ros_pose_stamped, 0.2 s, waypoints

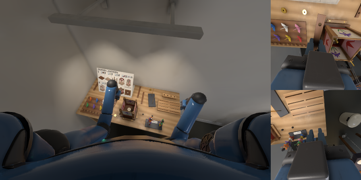R 369 -392 257, 9 -6 -99, -22 -98 3, 18. L 500 175 193, 1 0 -100, -33 -94 0, 19. Base. Camera 100 0 965, 54 0 -84, 0 -100 0
right_pose: {position: {x: 0.3691, y: -0.3923, z: 0.2572}, orientation: {x: 0.993, y: -0.108, z: 0.049, w: 0.023}}
right_gripper: {position: 0.0176}
left_pose: {position: {x: 0.4995, y: 0.1751, z: 0.1931}, orientation: {x: -0.986, y: 0.169, z: -0.005, w: 0.000}}
left_gripper: {position: 0.0190}
base: {forward: 0.0000, left: 0.0000, turn_left: 0.000}

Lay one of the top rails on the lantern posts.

right_pose: {position: {x: 0.3692, y: -0.3924, z: 0.2572}, orientation: {x: 0.993, y: -0.108, z: 0.049, w: 0.023}}
left_pose: {position: {x: 0.4859, y: 0.1640, z: 0.2258}, orientation: {x: -0.969, y: 0.246, z: -0.001, w: -0.001}}
left_gripper: {position: 0.0000}
